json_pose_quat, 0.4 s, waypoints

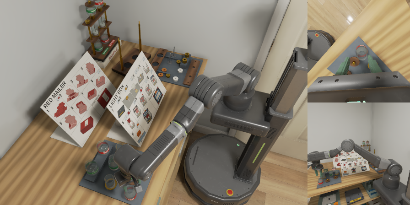R 401 651 130, 0 -1 -100, 64 77 -1, 53. Base. Camera 162 1042 1165, 22 -61 -76, -94 -34 0
{"arm": {"position": [0.401, 0.651, 0.130], "rotation": [0.000, 0.339, 0.941, -0.005], "gripper": 0.053}, "base": [0.000, 0.000, 0.000]}

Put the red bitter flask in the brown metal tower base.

{"arm": {"position": [0.413, 0.656, 0.085], "rotation": [0.000, 0.340, 0.941, -0.002]}}
